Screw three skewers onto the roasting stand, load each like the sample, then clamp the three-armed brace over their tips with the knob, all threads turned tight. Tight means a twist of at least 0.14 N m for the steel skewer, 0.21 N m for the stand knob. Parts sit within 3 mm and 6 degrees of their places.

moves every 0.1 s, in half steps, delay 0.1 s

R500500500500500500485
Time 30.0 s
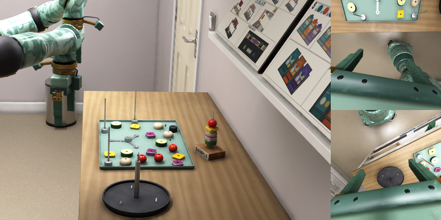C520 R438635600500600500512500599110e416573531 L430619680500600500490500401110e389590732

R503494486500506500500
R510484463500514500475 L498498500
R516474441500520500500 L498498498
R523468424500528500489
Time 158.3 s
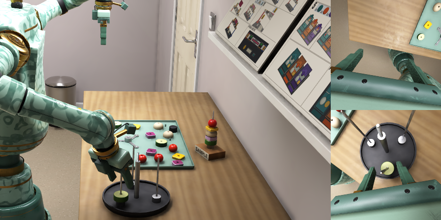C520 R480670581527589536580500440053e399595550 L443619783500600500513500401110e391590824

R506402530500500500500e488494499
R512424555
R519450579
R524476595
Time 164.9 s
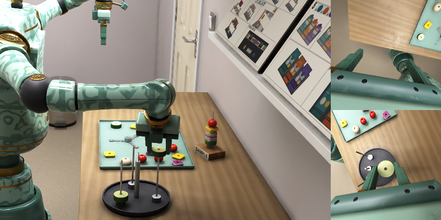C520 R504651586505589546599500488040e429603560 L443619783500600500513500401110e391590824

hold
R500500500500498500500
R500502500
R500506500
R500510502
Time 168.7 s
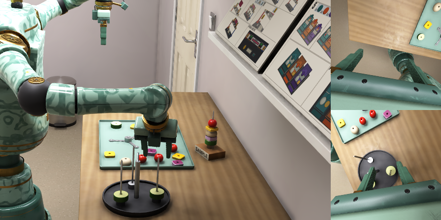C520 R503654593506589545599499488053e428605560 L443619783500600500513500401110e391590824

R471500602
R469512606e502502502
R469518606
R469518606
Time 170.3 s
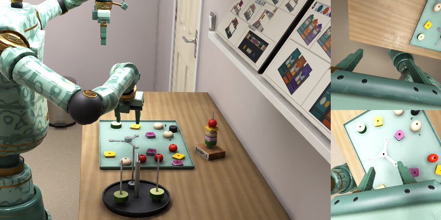C520 R476667685505589545599500489056e454621588 L443619783500600500513500401110e391590824

R471518602
R471518602
R469518602
R470518598
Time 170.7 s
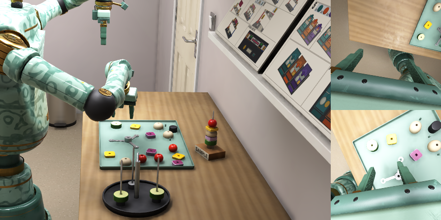C520 R469672708505589545599500489056e461626609 L443619783500600500513500401110e391590824

R472524592
R477530578
R485534549
R493534522
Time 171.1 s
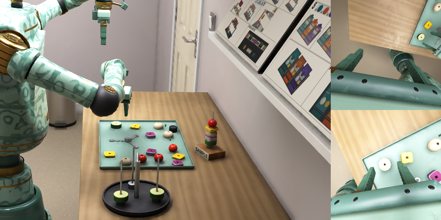C520 R464677727505589545599500489056e461630629 L443619783500600500513500401110e391590824

R498524504
hold
hold
hold
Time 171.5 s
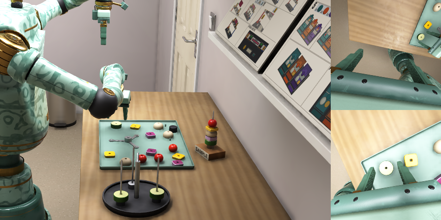C520 R463681729505589545599500489056e460633632 L443619783500600500513500401110e391590824

R500516500
R498532500
R498534500
R498528500
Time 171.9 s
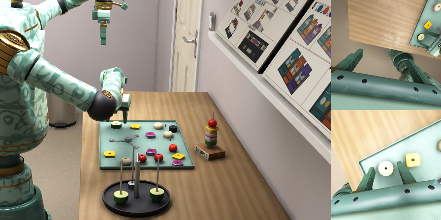C520 R463687729505589545599500489056e459636632 L443619783500600500513500401110e391590824

R498516500
R498504500
hold
hold
R500498498500500500478
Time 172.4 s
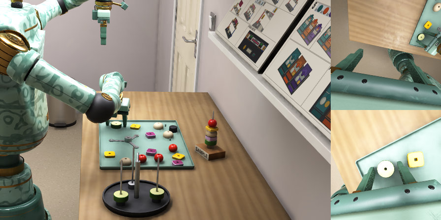C520 R463689729505589545599500489056e458637632 L443619783500600500513500401110e391590824

hold
hold
R500500500
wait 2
R501480488500504500490
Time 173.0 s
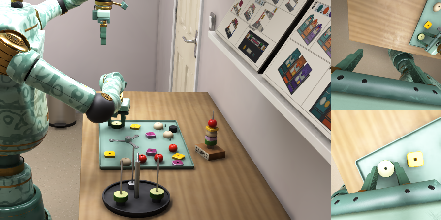C520 R463689729505589545599500489041e458637632 L443619783500600500513500401110e391590824

R504460472500508500500
R510458443500516500500
R517462419500524500500
R520466406500528500500
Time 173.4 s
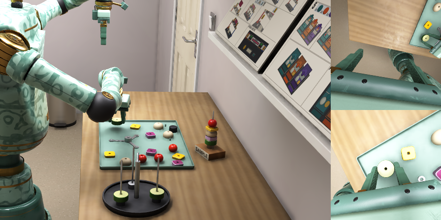C520 R464683722509589545598500482041e460634625 L443619783500600500513500401110e391590824

R519470400500530500500
R519472400498530500500
R519472400498530502500
R519472400500530502500
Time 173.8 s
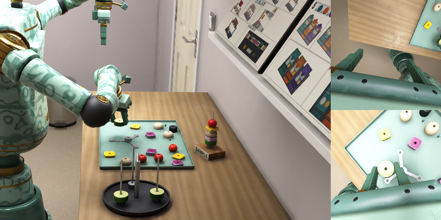C520 R469675701518589542592500461041e458630606 L443619783500600500513500401110e391590824

R519470400500530500500
R519470398498532500500
R517472399498532500500
R517472401498530500500
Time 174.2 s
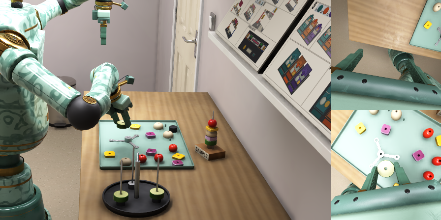C520 R473669679527589537580500440041e451625587 L443619783500600500513500401110e391590824

R519472398500530500500
R519470398500530500500
R517470399500530502500
R519470398498530502500
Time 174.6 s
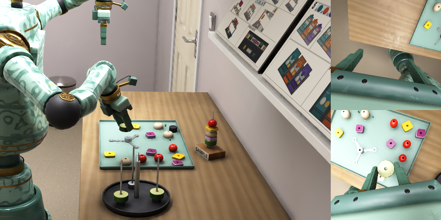C520 R477662655536589529563500422041e437616568 L443619783500600500513500401110e391590824

R519470398498530500500
R517470399500530500500
R517472401500530500500
R517472401500530500500
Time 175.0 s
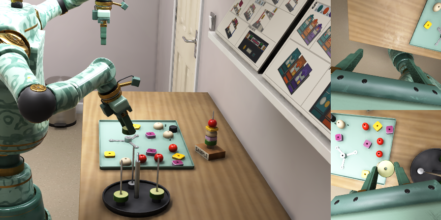C520 R481656635540589521546501411041e426609559 L443619783500600500513500401110e391590824

R516472403500530500500
R516474405498528500500
R514480415498526500500
R510498439500518500500
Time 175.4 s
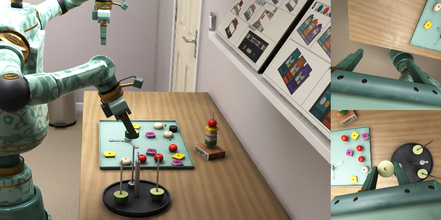C520 R485650613544589512525500403041e413601553 L443619783500600500513500401110e391590824

R506510466500510500500
R503508486
hold
hold
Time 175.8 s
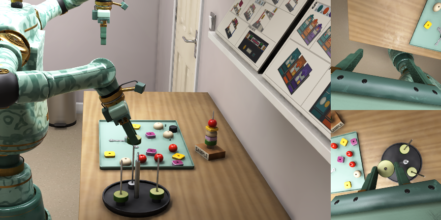C520 R486651604545589507516501401041e408599552 L443619783500600500513500401110e391590824

R498500500
hold
R498504502500502500500
R498508504
R498510504500500498500
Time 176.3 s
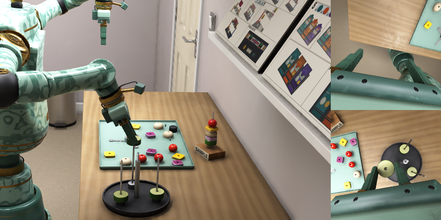C520 R486651604545589507515500401041e408599552 L443619783500600500513500401110e391590824

R500510502
R500510500
R500510500
R498510500
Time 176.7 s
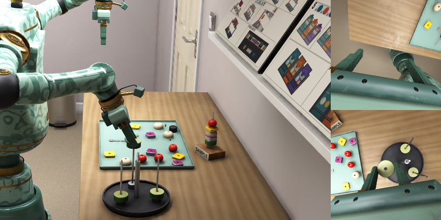C520 R486654605545589507515500401041e409599552 L443619783500600500513500401110e391590824

R498510500
R500508500
hold
hold
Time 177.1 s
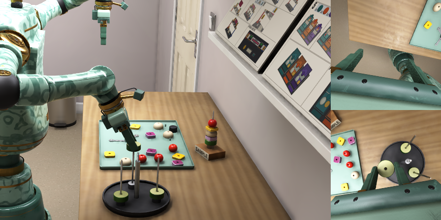C520 R486656605545589507515500401041e409600552 L443619783500600500513500401110e391590824

hold
R498520500498500500500
R498544500
R500564500
R500576498
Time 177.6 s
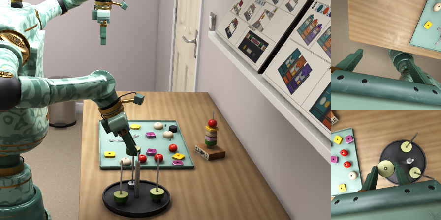C520 R486661605545589506515499401041e410601552 L443619783500600500513500401110e391590824

R500580498
R500576500
R500560498
R500542498
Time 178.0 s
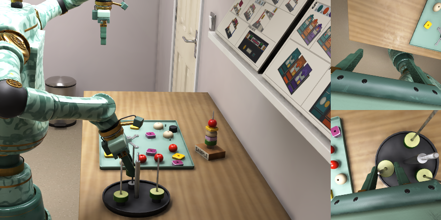C520 R486678605545589507515500401041e413606553 L443619783500600500513500401110e391590824

R500520498
R500506498500500500514
R500504498498500500512
hold
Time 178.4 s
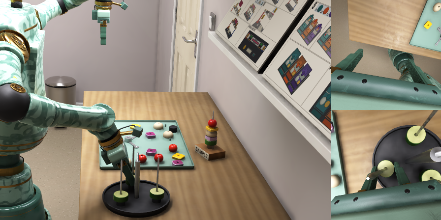C520 R486683605545589507515500401046e413608554 L443619783500600500513500401110e391590824

R498498502500500500500
hold
hold
hold
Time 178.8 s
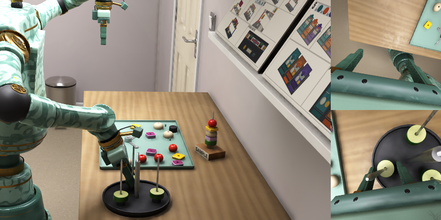C520 R486684605545589506515499401053e413609554 L443619783500600500513500401110e391590824

R476488498
R454478503
R458474537502496500500
R473478576502492502500
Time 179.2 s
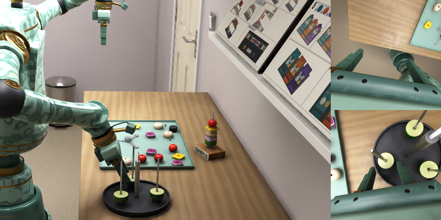C520 R480681606546589507516499401053e410606553 L443619783500600500513500401110e391590824

R497486598500492502500e558542524
R515494605500492500497
R521496609500490500497
R519496609500490500500
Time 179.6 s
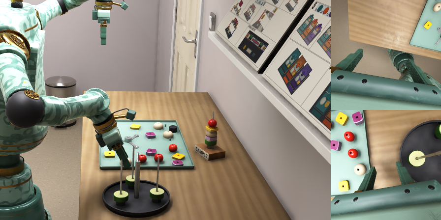C520 R480678627545589510522500402050e421613558 L443619783500600500513500401110e391590824

R521494607500492500500e591526566
R521494607500492500500e595500574
R521494607500490500500e587496578
R519494605500490500500e574504583
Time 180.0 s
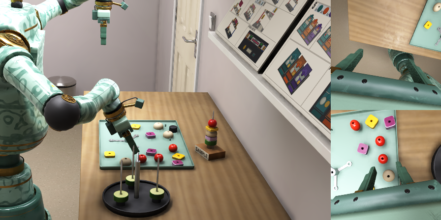C520 R485677651544589513529500404050e441620573 L443619783500600500513500401110e391590824

R519494605500492500500e564510588
R521494607502492500500e556508590
R521494607502490500500e554488593
R519494605500490500497e552466595
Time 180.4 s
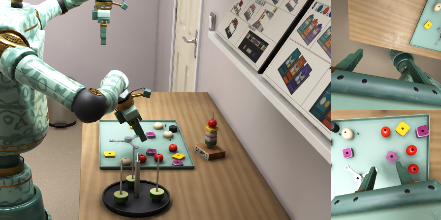C520 R490677675542589516535500406050e456621592 L443619783500600500513500401110e391590824

R519494605500490500500e545460599
R519496603502490500500e530476596
R518502597502492500500e518494589
R516512585502492500500e509498580
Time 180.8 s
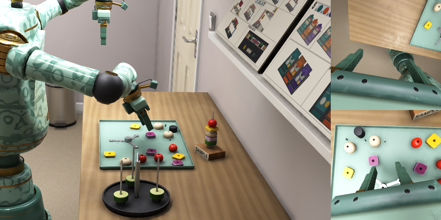C520 R495677700541589518542499409047e466615619 L443619783500600500513500401110e391590824

R510522553e503500552
R503528522502498500500
R500520506
hold
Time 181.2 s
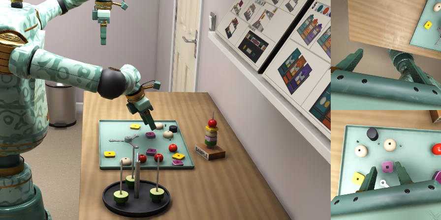C520 R496681708540589520544500410047e467615627 L443619783500600500513500401110e391590824

hold
hold
R502512498500508500500e501498508
R506526496500514500500e501498516
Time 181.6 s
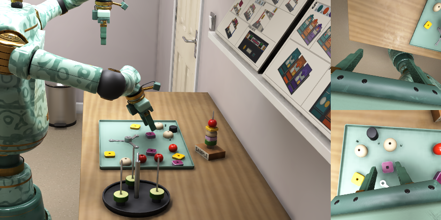C520 R497682708541589520543500410047e466616627 L443619783500600500513500401110e391590824

R504532498500510500500e499508512
R500532498e494518506
R498520500e496512502
hold
